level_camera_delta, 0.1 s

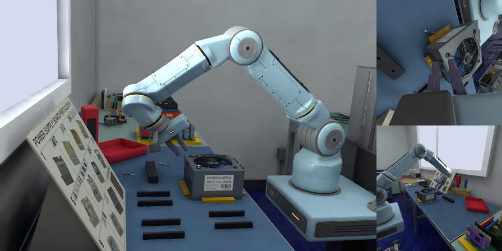R -13 308 1058, 61 77 20, 79 -61 -8, 17. Base. Camera 411, 1 21 98, 100 -6 0

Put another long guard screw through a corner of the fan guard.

R492504516486489496501 B500500500
